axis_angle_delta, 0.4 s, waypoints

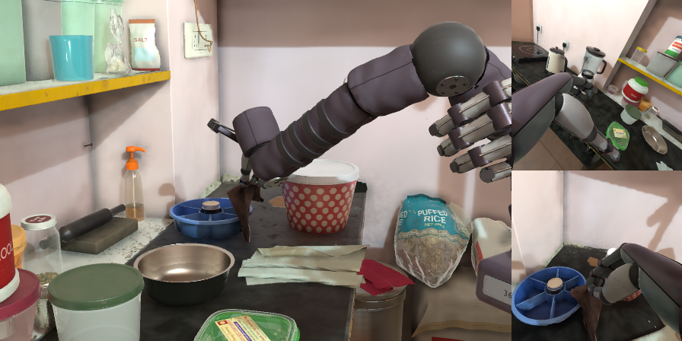R 379 -672 136, -2 -55 -83, -84 -45 32, 0, tips 14 37 140, 24 44 142, 4 47 142, -12 54 135, -27 45 121. L 565 50 365, 12 -84 -54, -99 -12 -4, 114, tips 15 24 137, 21 -109 141, 4 -109 141, -13 -110 136, -28 -111 118. Camera 995 347 439, -52 -82 -23, -85 53 0

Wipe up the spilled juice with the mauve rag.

right position: -7.8 -7.6 3.2; rotation: 0.84 -0.13 -0.53 14.6; thumb: 0.2 1.9 -0.7; index: -0.4 -1.3 -0.7; middle: 0.0 -0.9 -0.4; ring: 0.0 -0.1 0.0
left position: 0.0 -0.1 0.0; rotation: 0.42 -0.82 0.39 0.1
